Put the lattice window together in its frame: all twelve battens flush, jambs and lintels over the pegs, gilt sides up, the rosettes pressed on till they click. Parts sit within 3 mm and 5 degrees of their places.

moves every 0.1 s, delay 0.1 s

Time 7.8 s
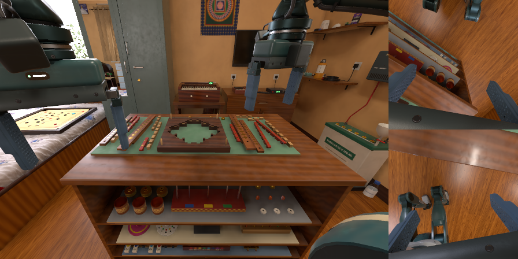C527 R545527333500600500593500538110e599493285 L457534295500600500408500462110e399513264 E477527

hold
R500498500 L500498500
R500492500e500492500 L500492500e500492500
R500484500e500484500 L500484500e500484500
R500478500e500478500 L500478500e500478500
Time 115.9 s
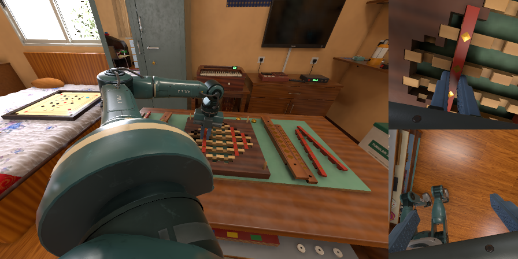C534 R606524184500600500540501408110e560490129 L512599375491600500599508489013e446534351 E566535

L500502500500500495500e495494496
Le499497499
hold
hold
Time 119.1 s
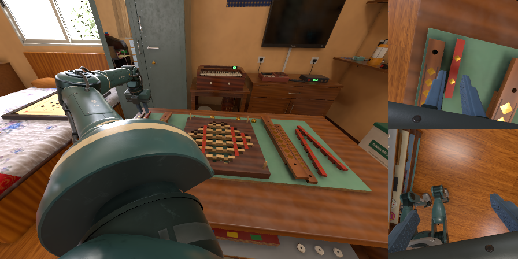C535 R606524184500600501540501408110e560490129 L435593426505597522599498489023e430532340 E566535

hold
L501507501
L502514503501499500500
L502517504
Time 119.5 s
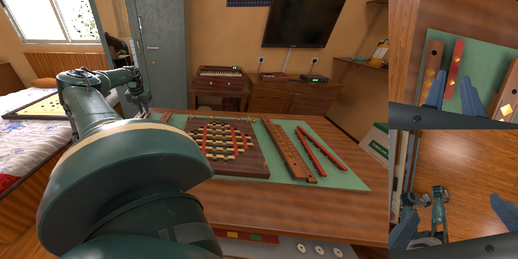C534 R606524184500600500540501408110e560490129 L435594427504597523599498489023e430533340 E566535

L501515504
L500511503
L501507502
L500503500
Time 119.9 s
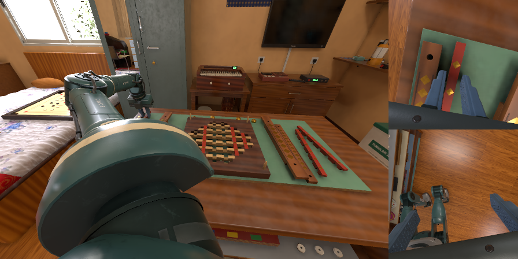C534 R606524184500600500540500408110e560490129 L436601428504597523599498489023e432535342 E566535

L500501500
hold
L500500500500500500484
L500500500
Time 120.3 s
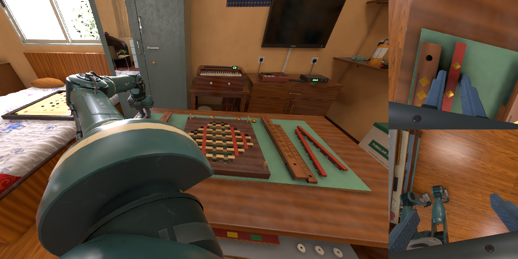C534 R606524184500600500540500408110e560490129 L436601428504597523599498490023e432535342 E566535

hold
hold
hold
hold
L500485500
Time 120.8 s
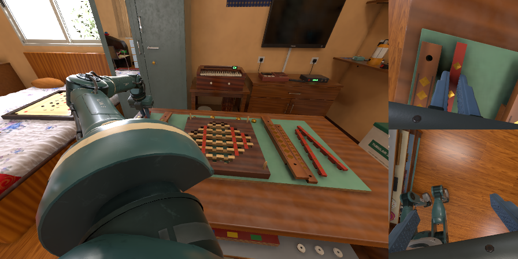C534 R606524184500600500540500408110e560490129 L436601428504597523599498490013e432535342 E566535

L500469500
L500458498
L505456496
L519465486499500502500e491486488
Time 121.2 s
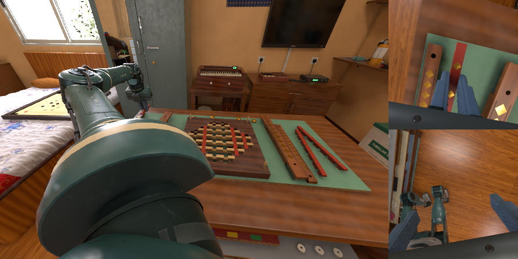C534 R606524184500600500540500408110e560490129 L436588428504597523599498489013e431531341 E566535

L535478473499500503500e485485481
L545490465500500503500e485484480
L548497462499500503500e490485484
L550500461499500503500e495487490
